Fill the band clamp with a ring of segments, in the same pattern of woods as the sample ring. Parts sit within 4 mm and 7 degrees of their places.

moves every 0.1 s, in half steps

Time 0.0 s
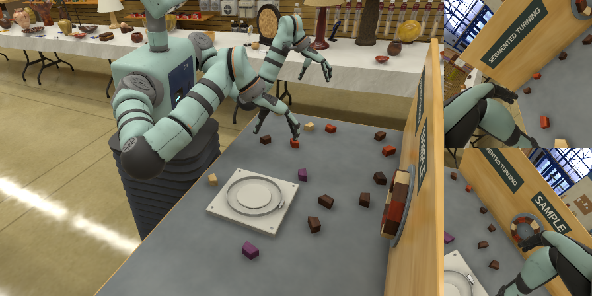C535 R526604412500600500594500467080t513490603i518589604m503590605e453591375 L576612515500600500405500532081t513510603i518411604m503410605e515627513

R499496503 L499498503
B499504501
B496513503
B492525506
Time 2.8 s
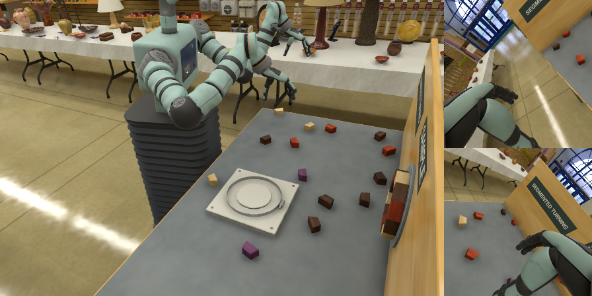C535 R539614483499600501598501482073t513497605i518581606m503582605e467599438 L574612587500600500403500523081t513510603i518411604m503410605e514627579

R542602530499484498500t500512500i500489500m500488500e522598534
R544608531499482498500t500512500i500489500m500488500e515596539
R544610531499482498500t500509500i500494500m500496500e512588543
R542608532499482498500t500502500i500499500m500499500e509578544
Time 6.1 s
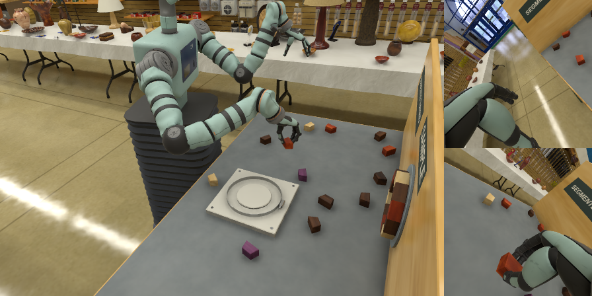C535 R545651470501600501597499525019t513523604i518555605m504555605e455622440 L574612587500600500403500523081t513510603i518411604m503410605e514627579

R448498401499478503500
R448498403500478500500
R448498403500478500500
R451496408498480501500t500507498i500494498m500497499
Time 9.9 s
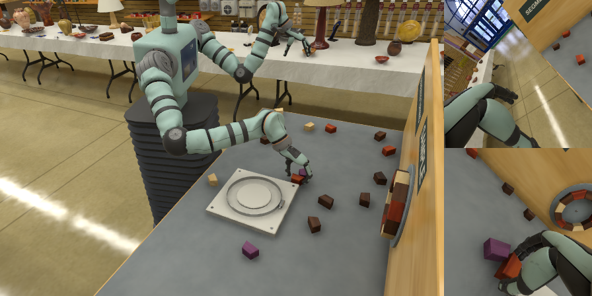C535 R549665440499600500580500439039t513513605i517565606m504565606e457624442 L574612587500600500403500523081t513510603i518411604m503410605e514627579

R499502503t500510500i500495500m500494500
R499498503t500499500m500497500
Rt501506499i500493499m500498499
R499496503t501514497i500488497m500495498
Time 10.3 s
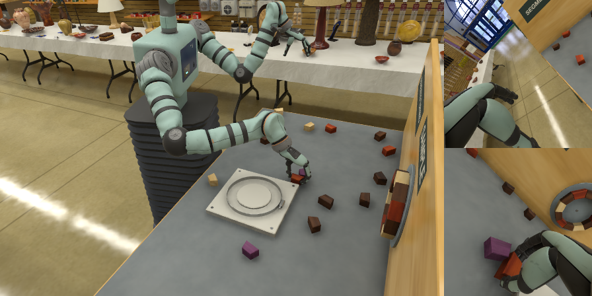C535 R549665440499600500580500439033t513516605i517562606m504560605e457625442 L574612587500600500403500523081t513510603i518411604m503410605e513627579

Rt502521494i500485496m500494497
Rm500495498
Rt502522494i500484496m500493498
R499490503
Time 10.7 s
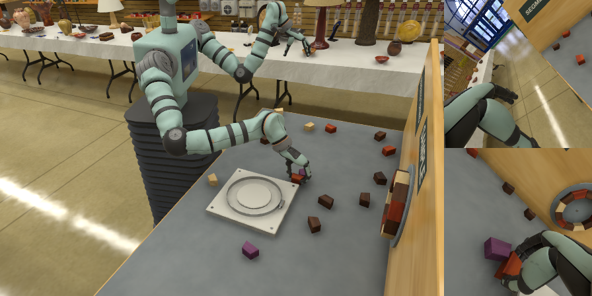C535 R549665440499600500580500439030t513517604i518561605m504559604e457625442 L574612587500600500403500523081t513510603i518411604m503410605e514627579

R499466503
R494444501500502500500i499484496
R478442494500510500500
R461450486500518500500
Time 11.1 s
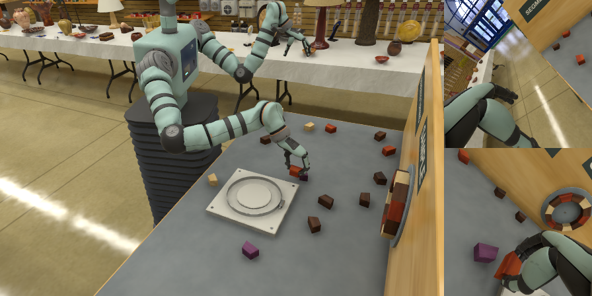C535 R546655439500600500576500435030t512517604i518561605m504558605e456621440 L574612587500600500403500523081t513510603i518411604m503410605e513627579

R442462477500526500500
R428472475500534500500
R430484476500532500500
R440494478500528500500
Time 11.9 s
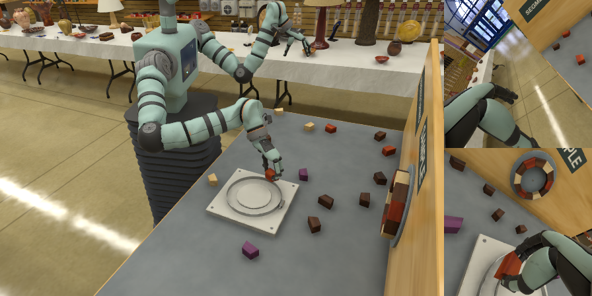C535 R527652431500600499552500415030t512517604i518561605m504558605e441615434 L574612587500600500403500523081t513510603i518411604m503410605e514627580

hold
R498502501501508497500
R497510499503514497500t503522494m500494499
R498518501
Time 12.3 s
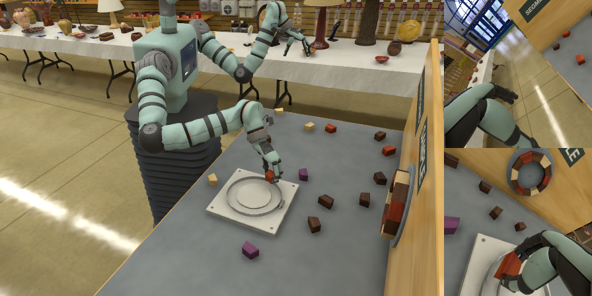C535 R527654430501600501547500412030t513517604i518561605m504558605e442616435 L574612587500600500403500523081t513510603i518411604m503410605e514627579

R499522503
R499522503499500498500
R497520503
R497516503
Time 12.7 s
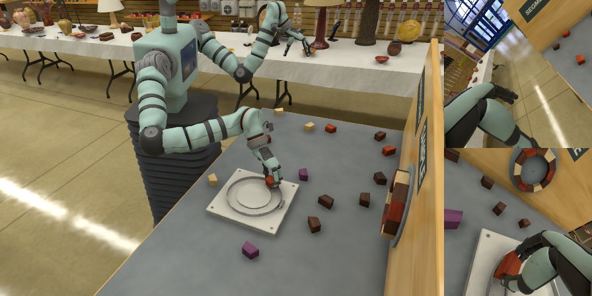C535 R527659430502600501547500412030t513517604i518561605m504558605e441619436 L574612587500600500403500523081t513510603i518411604m503410605e514627579

R499512503
hold
hold
R499496503
hold
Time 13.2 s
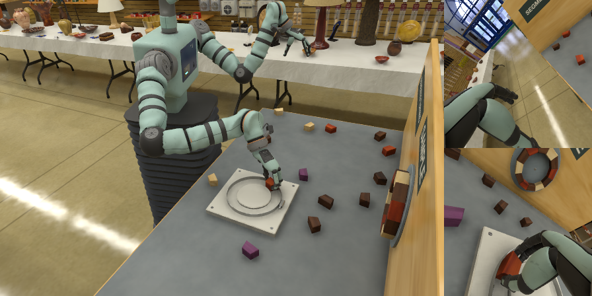C535 R527661430502600501547500412030t513517604i518561605m504558605e441620436 L574612587500600500403500523081t513510603i518411604m503410605e514627580

Rt503517496i499488497m500495498
Rt501506499i500496499m500498499
Rt500499500i500501500m500501500
Rt500499500i500501500m500502500
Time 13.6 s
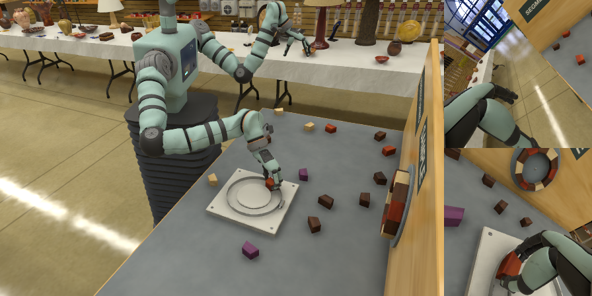C535 R527661430502600501547500412033t513515604i518562605m504559605e441620436 L574612587500600500403500523081t513510603i518411604m503410605e514627580

Rt500499500i500502500m500502500
Rt500498500i500502500m500503500
Rt500495500i500505500m500506500
Rt500496500i500504500
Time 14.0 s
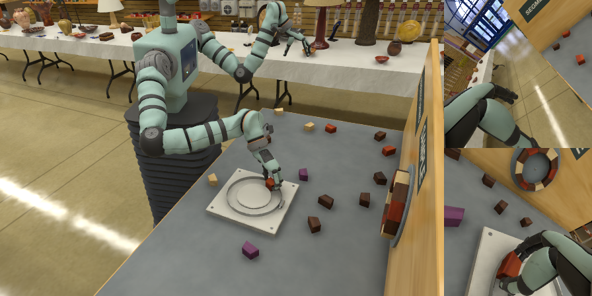C535 R527661430502600501547500412038t513513604i518565605m504563605e441620436 L574612587500600500403500523081t513510603i518411604m503410605e514627580

Rt500499500i500502500m500504500
hold
R499492503
R499474503
R501456506500498500500
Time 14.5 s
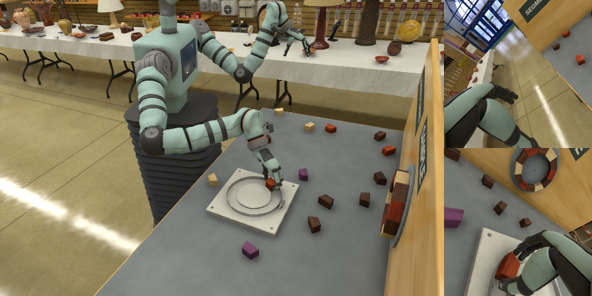C535 R527660430502600501547500412042t513512604i518567605m504566605e441619436 L574612587500600500403500523081t513510603i518411604m503410605e514627579

R517450523499488503500
R535454546499476503500
R554470568497464503500
R568488584495454504500
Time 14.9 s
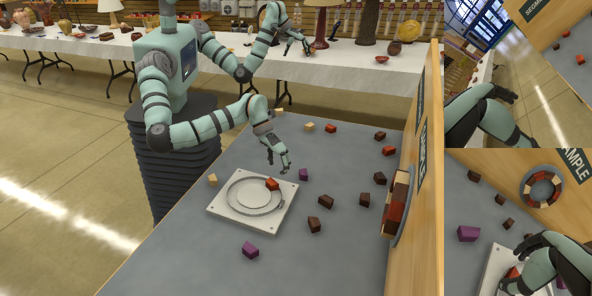C535 R534650440499600499562500421042t513512604i518567605m504567605e449617437 L574612587500600500403500523081t513510603i518411604m503410605e514627580

R573496592495448504500
R573496592495448504500
R573496592495450502500
R573498592495448502500
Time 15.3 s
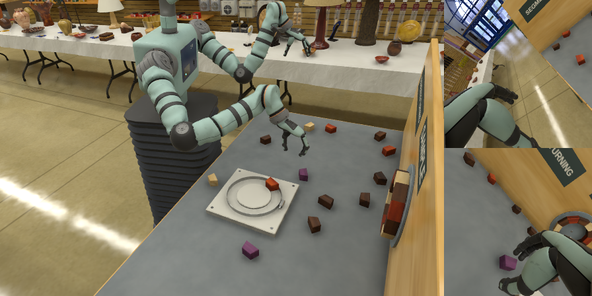C535 R551650460497600494587500451042t513512604i518567605m504567605e465621444 L574612587500600500403500523081t513510603i518411604m503410605e514627579

R573496592495448502500
R573496592496450500500
R573498592496448500500
R572498593494448501500
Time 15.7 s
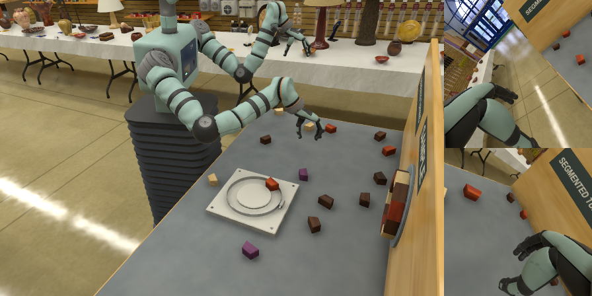C535 R568650480498599489599501489042t513512604i518567605m504567605e480621454 L574612587500600500403500523081t513510603i518411604m503410605e513627579

R571496591493450499500
R571496591494448496500
R571498591494448496500
R570502589494450496500
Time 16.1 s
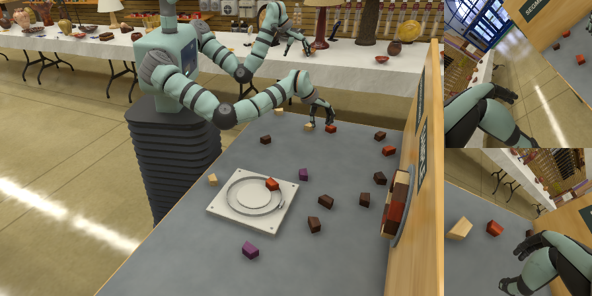C535 R582650498503599484597501523042t513512604i518567605m504567605e494618469 L574612587500600500403500523081t513510603i518411604m503410605e513627579

R563518579496456495500
R551536567497462497500
R537538549497472497500
R522530530498482496500
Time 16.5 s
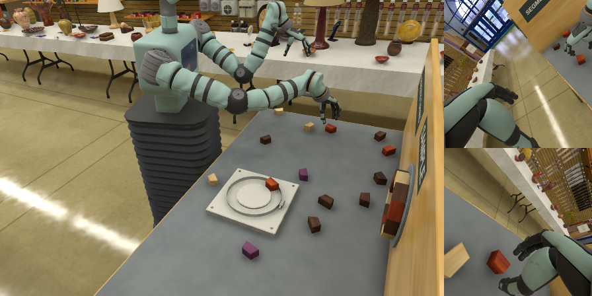C535 R595656514510598483585501553042t513512604i518567605m504567605e503614486 L574612587500600500403500523081t513510603i518411604m503410605e513627579

R508516514
hold
hold
hold
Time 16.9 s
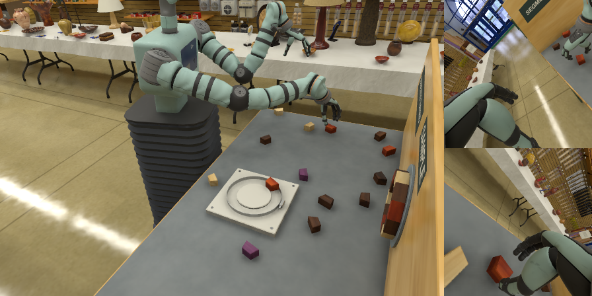C535 R598659517512598483582500558042t513512604i518567605m504567605e504614489 L574612587500600500403500523081t513510603i518411604m503410605e513626579

hold
hold
hold
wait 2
R497514497500498500500t500506500i500494500m500495500
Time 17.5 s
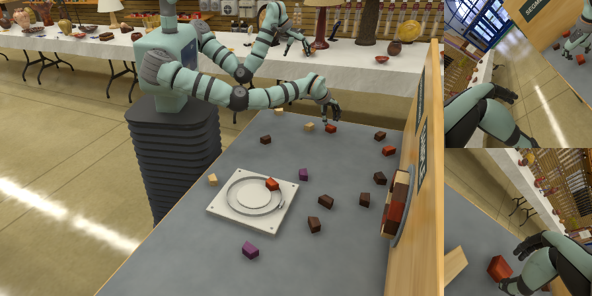C535 R598659517512598483582500557042t513512604i518567605m504567605e504614489 L574612587500600500403500523081t513510603i518411604m503410605e513626579

R496532495t500512500i500489500m500489500
R496528500t500512500i500488500m500488500
R496514502t500502500i500498500m500499500
R496504500t500508498i499494498m500498499
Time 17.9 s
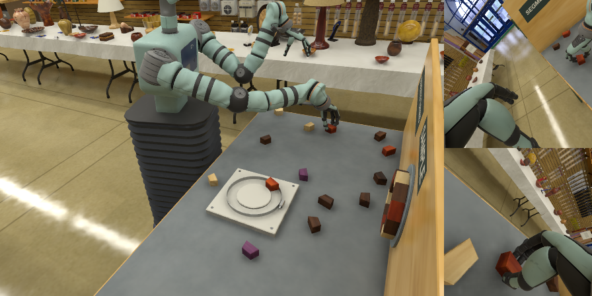C535 R598665516512598483581500558024t513521605i518558606m504558605e504616490 L574612587500600500403500523081t513510603i518411604m503410605e513626579

R496500500t501516495i499490497m500496498
Rt502522493i499485496m500492498
Rm500493498
Ri500486496
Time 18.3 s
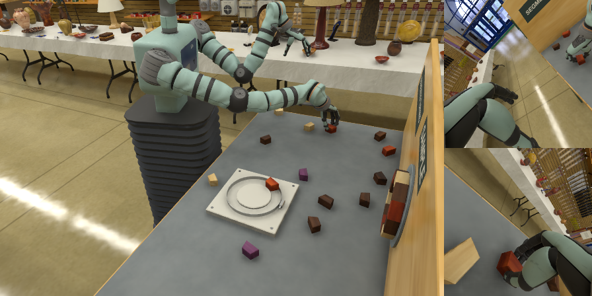C535 R597666516512598483581500558020t512524604i518556605m504557605e504616490 L574612587500600500403500523081t513510603i518411604m503410605e513626579

R496494502
R496482500
R494468496499502498500
R480454478499512498500
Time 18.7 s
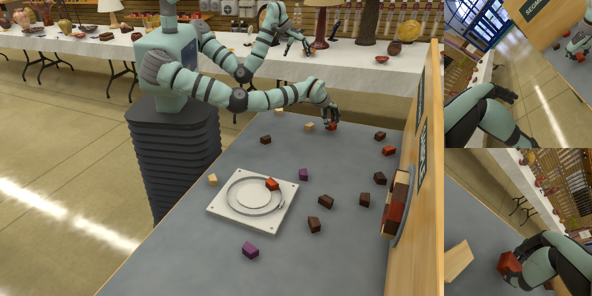C535 R597662516512598483582500557020t512524604i519555605m504556605e504616489 L574612587500600500403500523081t513510603i518411604m503410605e513626579

R461444456500524500500
R443446431501538502500
R432454414500550500500
R425472409500552500500
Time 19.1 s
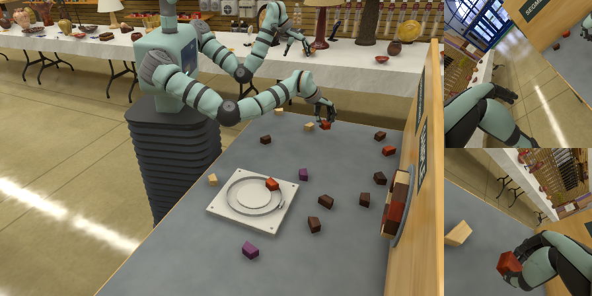C535 R584651499507598480596499528020t512524604i519555605m504556605e495618471 L574612587500600500403500523081t513510603i518411604m503410605e513626579

R425490409501552502500
R427496408501554502500
R427498408498554501500
R427498408498554501500
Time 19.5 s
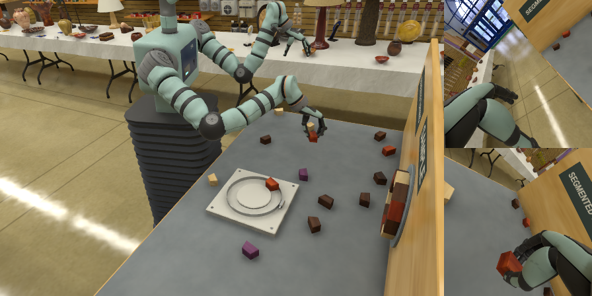C535 R568651478498598479599499488020t512524604i519555605m504556605e483622457 L574612587500600500403500523081t513510603i518411604m503410605e513626579

R426498406501554502500e448498455
R424498407501554502500
R424498407499554503500
R427496408499554503500
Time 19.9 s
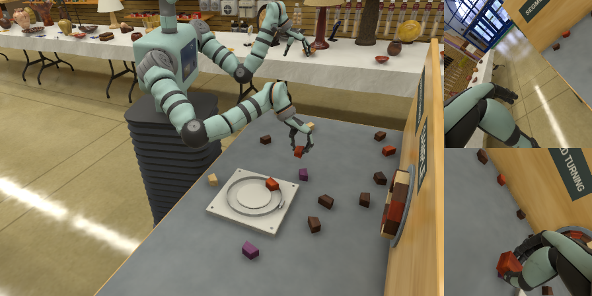C535 R552651457490598482586500450020t512524604i519555605m504556605e470621447 L574612587500600500403500523081t513510603i518411604m503410605e513627579

R427496408498554501500
R426498406498554501500
R427498408499554503500
R427498408499554503500
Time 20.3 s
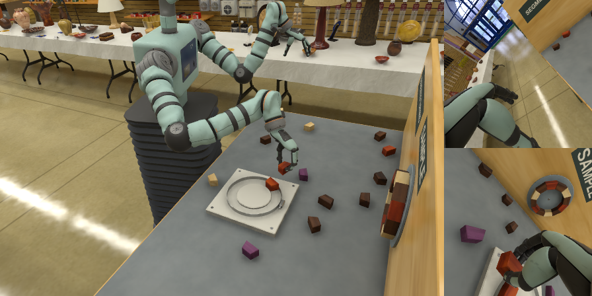C535 R536651436484598488559500419020t512524604i519555605m504556605e459620441 L574612587500600500403500523081t513510603i518411604m503410605e513627579

R424498407499554503500
R424496407500554500500
R427496410500552500500
R434496420499548503500
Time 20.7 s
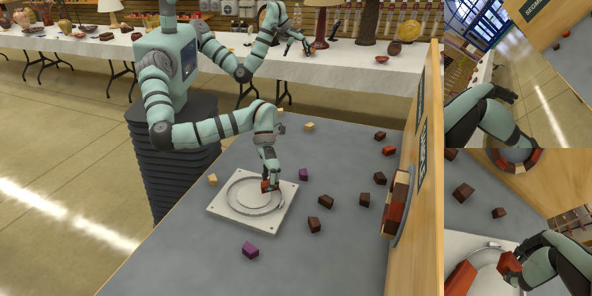C535 R522651417480598495528500404020t512524604i519555605m504556605e450616436 L574612587500600500403500523081t513510603i518411604m503410605e513627580

R443498431499540503500
R458502449498530501500
R473504468498520501500t504520493
R485500487
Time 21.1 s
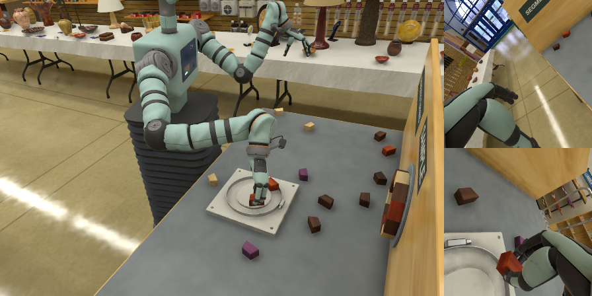C535 R513652405479598499504500400020t513524604i519555605m504556605e446613435 L574612587500600500403500523081t513510603i518411604m503410605e514627580

R495498498500502500500
hold
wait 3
R500496504
hold
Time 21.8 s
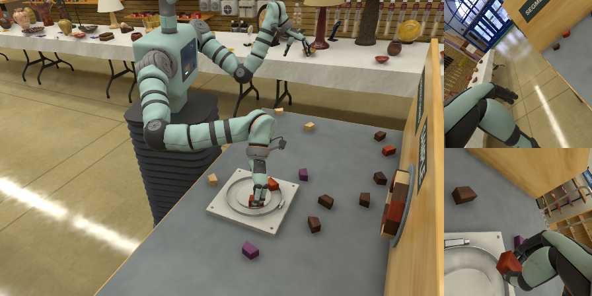C535 R513652405479598500503500400020t514524604i519556605m504556605e446613435 L574612587500600500403500523081t513510603i518411604m503410605e514627580

R498494505t502519494i498486495
hold
R499496503
hold
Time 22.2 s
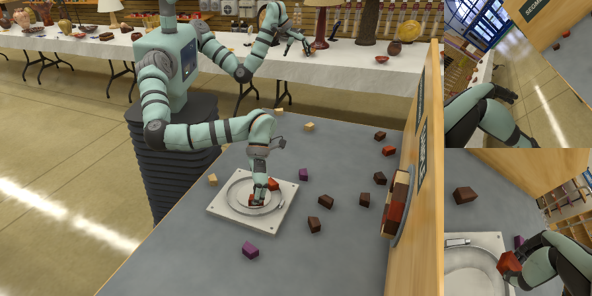C535 R513652405479598500503500400020t514523604i517555605m503556605e446613435 L574612587500600500403500523081t513510603i518411604m503410605e514627580

R499500503499500498500
R501504502498498496500
R500512500499496498500
R498518501t501520493
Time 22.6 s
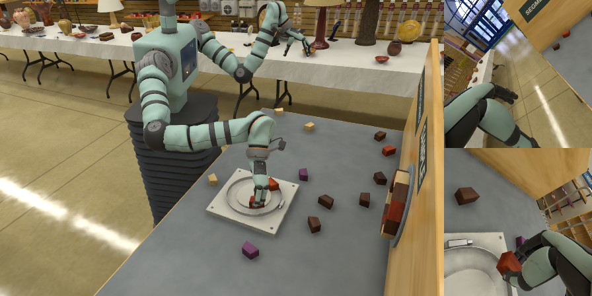C535 R513654405480598499505500400020t514523604i517555605m503556605e446614435 L574612587500600500403500523081t513510603i518411604m503410605e514627580

R497520503
R497520503
R499518503
R499516503
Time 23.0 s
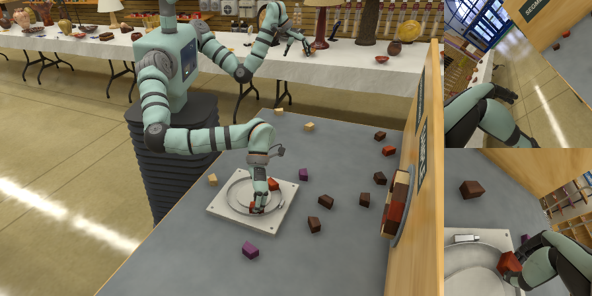C535 R513659405480598499505500400019t513523604i517555605m503556605e446617436 L574612587500600500403500523081t513510603i518411604m503410605e514627580

R498508501
hold
hold
Rt501515496i500490497m500496499
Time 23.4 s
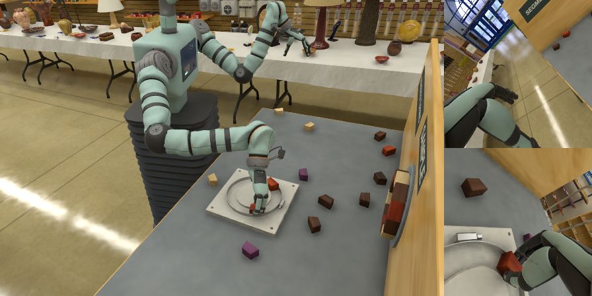C535 R513661405480598499505500400019t513523604i517555605m503556605e446617436 L574612587500600500403500523081t513510603i518411604m503410605e514627580

Rt500505499i500496499m500498500
Rt500499500i500501500m500501500
Rt500499500i500501500m500501500
Rt500499500i500502500m500502500
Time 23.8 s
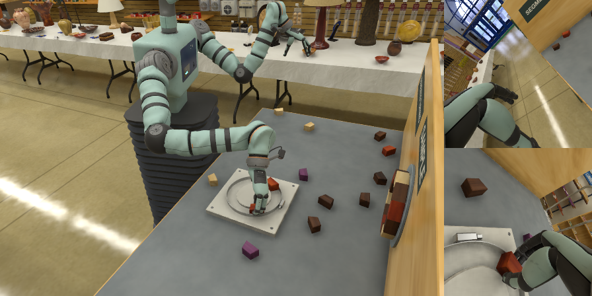C535 R513661405480598499505500400023t513521604i517557605m503557605e446617436 L574612587500600500403500523081t513510603i518411604m503410605e513627580

Rt500498500i500502500m500503500
Rt500494500i500506500m500506500
Rt500491500i500509500m500508500
Ri501507500
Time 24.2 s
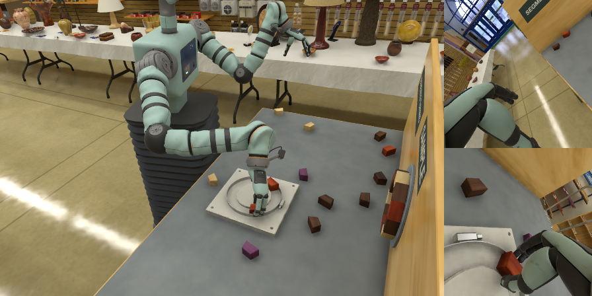C535 R513661405480598499505500400033t513516605i517562605m503562605e446617436 L574612587500600500403500523081t513510603i518411604m503410605e514627580

Rm500504500
hold
Ri500501500
R497492503
R497476503
